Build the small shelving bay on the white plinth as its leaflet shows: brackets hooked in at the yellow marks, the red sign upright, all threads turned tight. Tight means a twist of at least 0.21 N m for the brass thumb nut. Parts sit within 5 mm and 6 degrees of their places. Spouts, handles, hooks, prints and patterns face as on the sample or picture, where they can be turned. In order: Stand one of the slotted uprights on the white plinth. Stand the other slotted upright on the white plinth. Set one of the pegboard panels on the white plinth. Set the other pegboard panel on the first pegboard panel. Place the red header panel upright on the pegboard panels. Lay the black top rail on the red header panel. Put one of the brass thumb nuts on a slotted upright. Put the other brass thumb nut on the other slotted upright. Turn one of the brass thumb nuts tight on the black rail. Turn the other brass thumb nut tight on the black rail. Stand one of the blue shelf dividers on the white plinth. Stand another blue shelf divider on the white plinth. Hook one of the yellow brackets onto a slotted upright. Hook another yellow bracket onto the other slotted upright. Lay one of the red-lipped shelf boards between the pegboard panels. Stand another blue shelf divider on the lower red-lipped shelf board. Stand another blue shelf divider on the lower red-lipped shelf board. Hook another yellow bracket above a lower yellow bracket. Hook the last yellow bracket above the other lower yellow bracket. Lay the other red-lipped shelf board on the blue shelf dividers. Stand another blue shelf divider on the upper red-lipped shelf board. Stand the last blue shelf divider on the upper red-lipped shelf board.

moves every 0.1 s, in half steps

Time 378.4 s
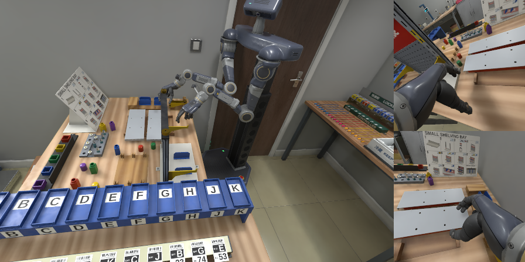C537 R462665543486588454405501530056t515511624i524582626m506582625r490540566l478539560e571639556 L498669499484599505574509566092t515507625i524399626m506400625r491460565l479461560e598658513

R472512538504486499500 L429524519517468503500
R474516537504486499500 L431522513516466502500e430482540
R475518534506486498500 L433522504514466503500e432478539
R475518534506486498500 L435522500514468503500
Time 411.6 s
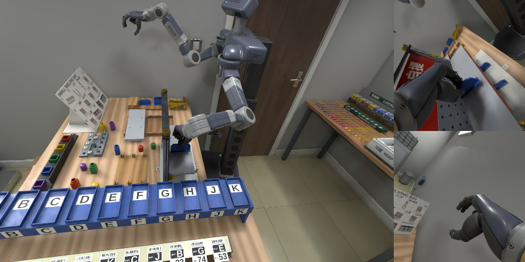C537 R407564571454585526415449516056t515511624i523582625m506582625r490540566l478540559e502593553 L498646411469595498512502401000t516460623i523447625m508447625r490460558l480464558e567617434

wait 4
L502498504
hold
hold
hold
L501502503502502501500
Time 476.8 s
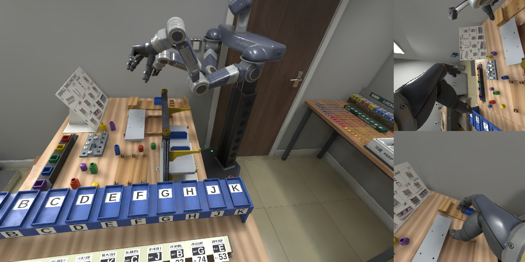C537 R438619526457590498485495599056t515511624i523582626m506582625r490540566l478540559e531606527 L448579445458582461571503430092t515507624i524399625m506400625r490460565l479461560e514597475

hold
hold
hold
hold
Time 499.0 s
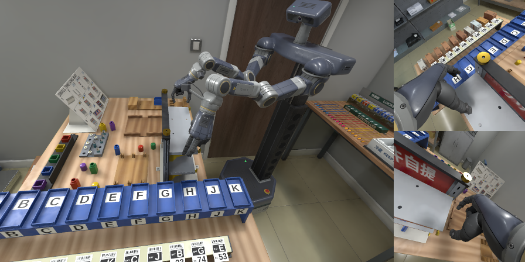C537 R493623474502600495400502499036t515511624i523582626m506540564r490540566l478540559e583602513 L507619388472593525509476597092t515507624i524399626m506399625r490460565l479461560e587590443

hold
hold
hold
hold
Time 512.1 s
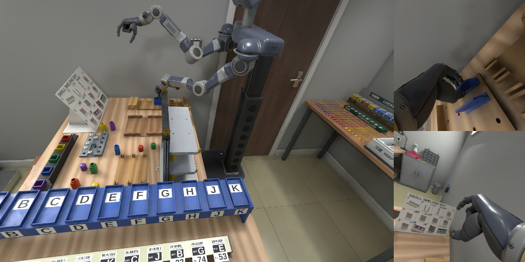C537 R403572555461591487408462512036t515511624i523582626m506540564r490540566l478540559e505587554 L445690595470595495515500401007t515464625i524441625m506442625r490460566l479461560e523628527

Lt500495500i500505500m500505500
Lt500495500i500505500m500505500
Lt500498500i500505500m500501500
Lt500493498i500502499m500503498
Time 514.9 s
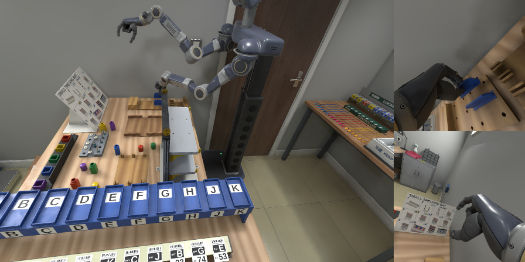C537 R403572555461591487408462512036t515511624i523582626m506540564r490540566l478540559e505587554 L446677592467594504513509401000t516459624i524445625m508446625r491459557l480463557e526632522

L521416444531504509500
L527412438533506508500
L532410437531506507500
L534412436527504508500
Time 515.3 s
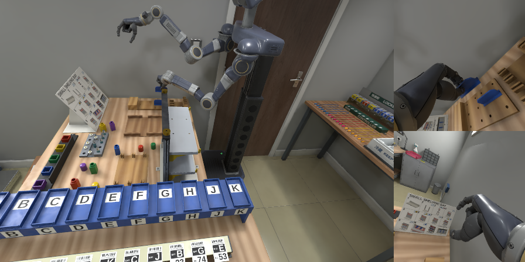C537 R403572555461591487408462512036t515511624i523582626m506540564r490540566l478540559e505587554 L451658580462588527508532406000t516459624i524445625m508446625r491459557l480463557e536642512

L539416435525504507500
L541418434521504506500
L543420435518504504500e526512486
L544422433516504504500
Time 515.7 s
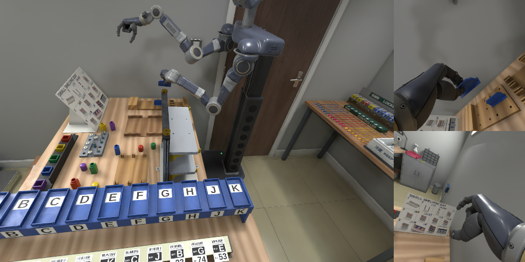C537 R403572555461591487408462512036t515511624i523582626m506540564r490540566l478540559e505587554 L460640566458581541504547412000t516459624i524445625m508446625r491459557l480463557e544646507

L545424429514502503500
L546428427510502502500
L547432426508502501500
L546434423506502500500
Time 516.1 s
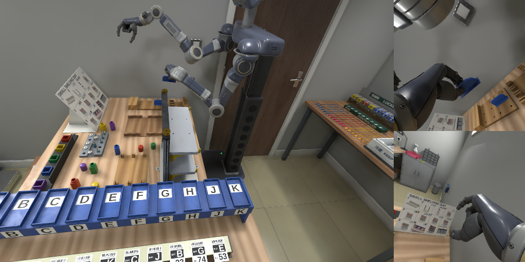C537 R403572555461591487408462512036t515511624i523582626m506540564r490540566l478540559e505587554 L470624550457577547502553415000t516459624i524445625m508446625r491459557l480463557e547647503

L547436419504502500500
L548440417
L546444415
L543448412
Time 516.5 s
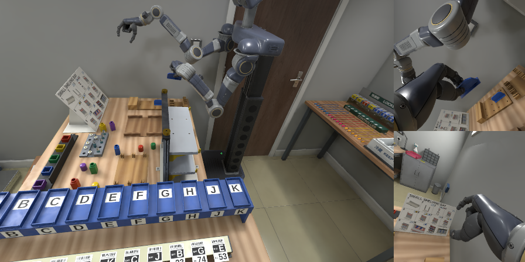C537 R403572555461591487408462512036t515511624i523582626m506540564r490540566l478540559e505587554 L480612531457576549501555416000t516459624i524445625m508446625r491459557l480463557e544646500

L542452409496500499500e461480456
L539456406494500498500e465478432
L538460403492500497500e474474414
L537466399491500497500e489470402
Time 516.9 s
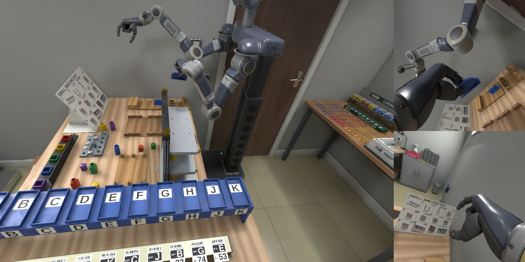C537 R403572555461591487408462512036t515511624i523582626m506540564r490540566l478540559e505587554 L489603510457579545502551414000t516459624i524445625m508446625r491459557l480463557e538642487

L536470398491500497500e509466388
L532476397489498494500e530462379
L530480396487498495500e546456381
L528486395487498495500e557452391
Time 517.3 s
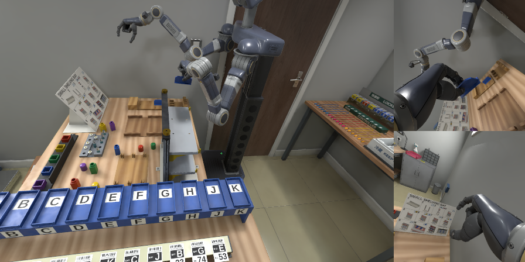C537 R403572554461591487408462512036t515511624i523582626m506540564r490540566l478540559e505587554 L495599487459583537504543410000t516459624i524445625m508446625r491459557l480463557e544634462

L526490395487498495500e566446401
L522496395484498496500e571440411
L517498396482498496500e571434422
L515502395482498496500e567430433
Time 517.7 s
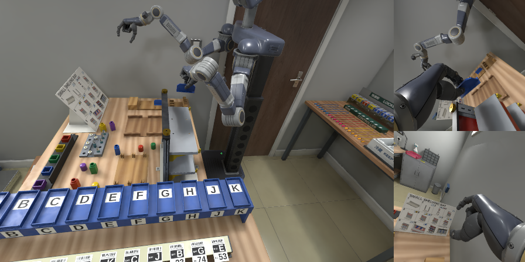C537 R403572554461591487408462512036t515511624i523582626m506540564r490540566l478540559e505587554 L500598463462588527507532405000t516459624i524445625m508446625r491459557l480463557e559621442

L514508394482498496500e563428444
L511512395482496496500e555428454
L510512397481496495500e546426462
L508516398481498495500e538422467
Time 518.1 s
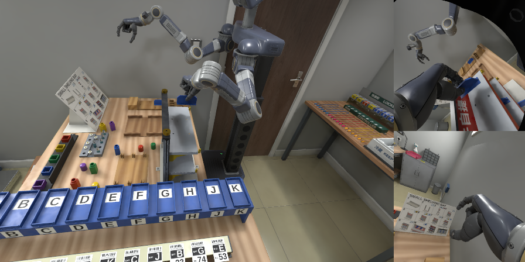C537 R403572554461591487408462512036t515511624i523582626m506540564r490540566l478540559e505587554 L502602439465593515510519402000t516459624i524445625m508446625r491459557l480463557e572606432

L503520399481498495500e531416473
L503522401480498497500e521416478
L502524409482498498500e510424485
L497526433486498497500e499446491
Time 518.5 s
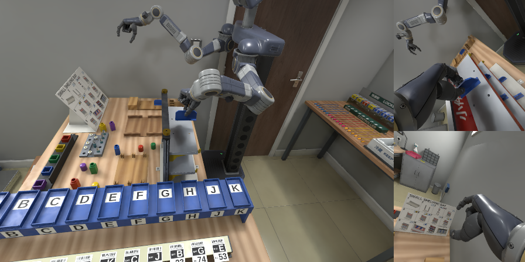C537 R403572555461591487408462512036t515511624i523582626m506540564r490540566l478540559e505587554 L502607417468595502512507401000t516459624i524445625m508446625r491459557l480463557e577588427

L494526459490498498500e488472493
L491526478
L492524488496500500500
L491526497
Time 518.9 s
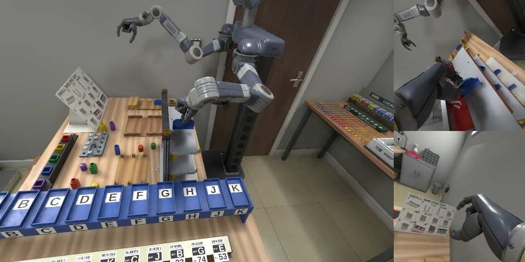C537 R403572555461591487408462512036t515511624i523582626m506540564r490540566l478540559e505587554 L500613411469595499512503401000t516459624i524445625m508446625r491459557l480463557e575586426

L493524502498500499500
L497512503
hold
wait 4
L502498505
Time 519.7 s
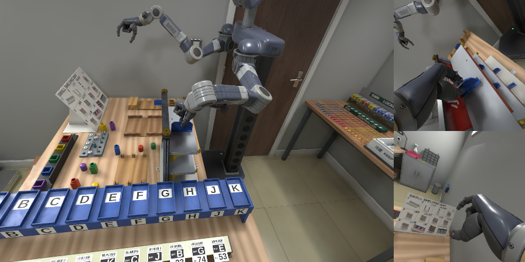C537 R403572555461591487408462512036t515511624i523582626m506540564r490540566l478540559e505587554 L499616411469595498512502401000t516459624i524445625m508446625r491459557l480463557e574587427

hold
L502498505
hold
hold
L501504503501500498500
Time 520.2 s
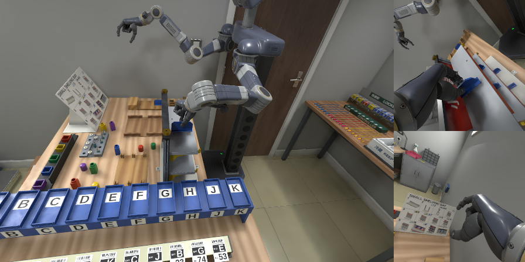C537 R403572555461591487408462512036t515511624i523582626m506540564r490540566l478540559e505587554 L499616412469595498512502401000t516459624i524445625m508446625r491459557l480463557e574587427

L501510503501500496500
L501512503501500496500
L501512503
L500512504
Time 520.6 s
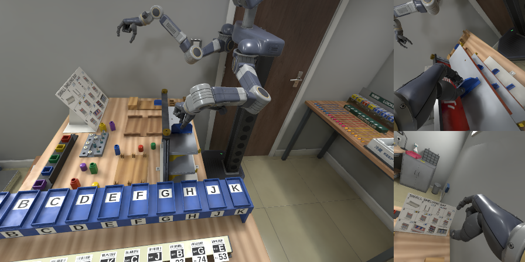C537 R403572555461591487408462512036t515511624i523582626m506540564r490540566l478540559e505587554 L499619412471596499512503401000t516459624i524445625m508446625r491459557l480463557e573588427

L502512505
L503506503
hold
hold
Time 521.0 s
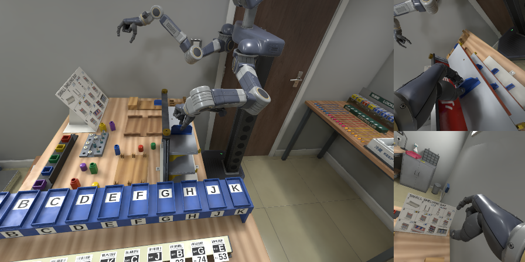C537 R403572555461591487408462512036t515511624i523582626m506540564r490540566l478540559e505587554 L499621412471596499512503401000t516459624i524445625m508446625r491459557l480463557e573589427

Lt502479491i498511496m498510495l500501501
Lt501493498i499504499m499504499
Lt500501500i500499500m500499500l500499500
Lt500502500i500498500m500498500l500499499
Lt500503500i500497500m500497500
Lt500503500i500496500m500496500l501500500
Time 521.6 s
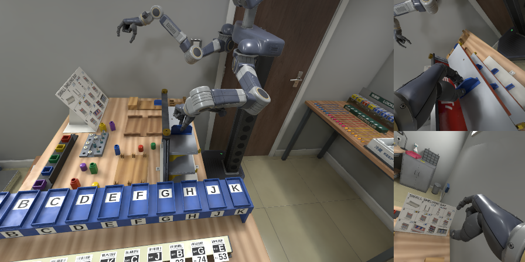C537 R403572555461591487408462512036t515511624i523582626m506540564r490540566l478540559e505587554 L499621412471596499512503401004t516462625i524443626m508443625r491459557l479463557e573589427

Lt500509500i499492500m499492500r500501502l500499501
Lt499507500i500495500m499494500r500501506
Li500497500
Lm499499500l500499501
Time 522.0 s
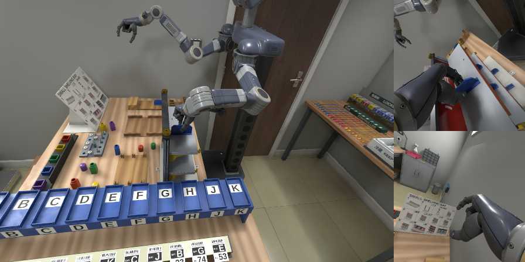C537 R403572555461591487408462512036t515511624i523582626m506540564r490540566l478540559e505587554 L499621412471596499512503401017t515469625i524437626m507437625r491460563l479462558e573589427

Lr499500502
Lm499500500r499500502
Ll500499501
Lr500500502
L503496503
L505486504
L508474503e501484498
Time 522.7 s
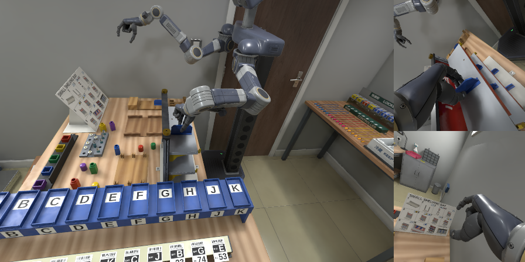C537 R403572555461591487408462512036t515511624i523582626m506540564r490540566l478540559e505587554 L499620412471596499512503401018t515470625i524437626m506436625r490460566l479461559e573589427

L509462503e503474497
L511456504
L511462504
L507472505e501480498
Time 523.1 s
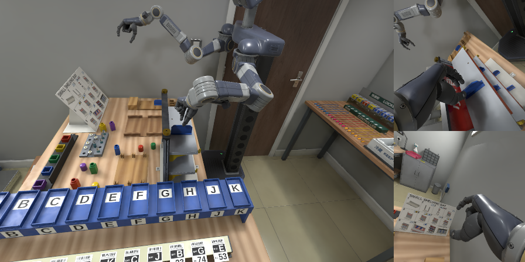C537 R403572555461591487408462512036t515511624i523582626m506540564r490540566l478540559e505587554 L501612412471596499512503401018t515470625i524437626m506436625r490460566l479461559e574584426

L503484503
hold
hold
L503500503
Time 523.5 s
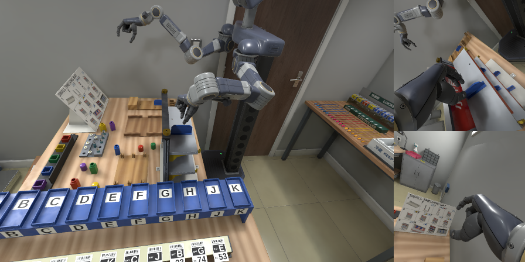C537 R403572555461591487408462512036t515511624i523582626m506540564r490540566l478540559e505587554 L501610412471596499512503401018t515470625i524437626m506436625r490460566l479461559e575582426

Lt500504500i500496500m500496500
Lt500513500i500487500m500488500
Lt500520500i500480500m500480500
Lt500525499i500475499m500477500
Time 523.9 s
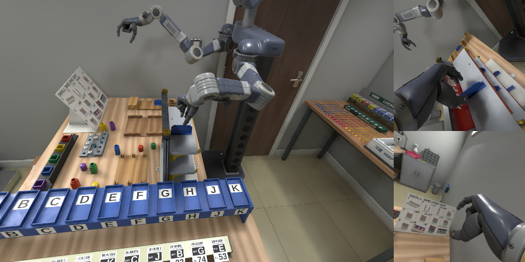C537 R403572555461591487408462512036t515511624i523582626m506540564r490540566l478540559e505587554 L501610412471596499512503401048t515484625i524421626m506421626r490460566l479461559e575582426

Lt500527500i500474500m500473500
Lt501521499i500477499m500476500
Lt500515498
Lt500507498
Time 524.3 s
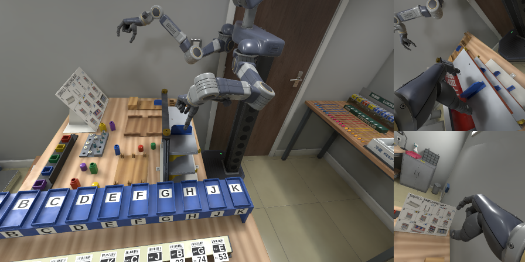C537 R403572555461591487408462512036t515511624i523582626m506540564r490540566l478540559e505587554 L501610412471596499512503401096t515510624i524396625m506394626r490460566l479461559e575583426

hold
L502498507t500493501i500504501m500504500
L502498524t500484501i500511500m500512499
L502500546i500510500m500511500
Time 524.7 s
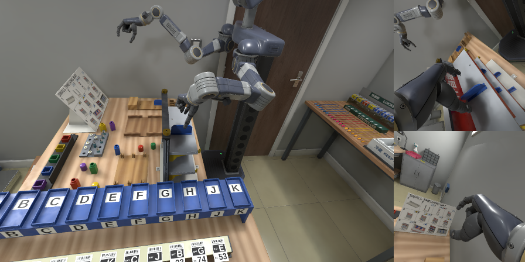C537 R403572554461591487408462512036t515511624i523582626m506540564r490540566l478540559e505587554 L501610415471596499512503401082t515501625i524405627m506402625r490460566l479461559e576583426

L503502573t500489500i500507499m500512500e524522505
L501502596t500488500i500508499m500512500e528524506
L498502608t500485500i500511500m500512500e525524507
L495504611t500487500i500511500m500512500e515522506
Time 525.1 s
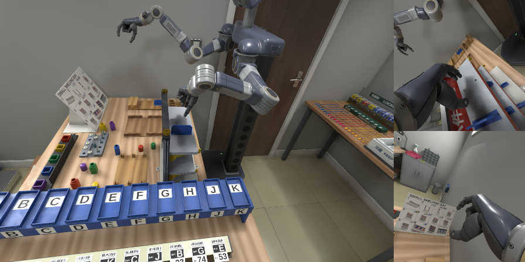C537 R403572555461591487408462512036t515511624i523582626m506540564r490540566l478540559e505587554 L500611436471596499512502401054t515485625i524416626m506416625r490460566l479461559e582588428

L491506612t500490500i500512500m500512500e507520505
L489510611500502500500t500491500i500512500m500512500e497518503
L485512610t500491500i500512500m500512500e485516501
L481514610t500494500i500509500e475514499
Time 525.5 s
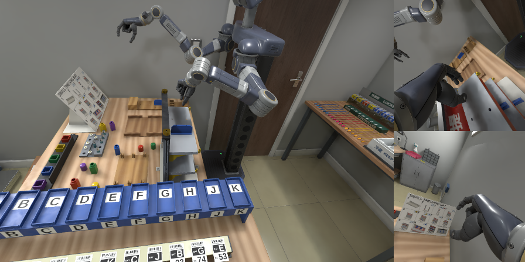C537 R403572555461591487408462512036t515511624i523582626m506540564r490540566l478540559e505587554 L497614459471596498512502401029t515474625i524431626m506431626r490460566l479461559e582592428

L477516609t501494499i499504499m500504499e465508498
L474518605499500502500t500499500i500504500m500503500e456508499
L470522604t500495499i500504499m500503499e445508499
L468526603t501486496i499508498m500508498r500500498l500500498e436502500
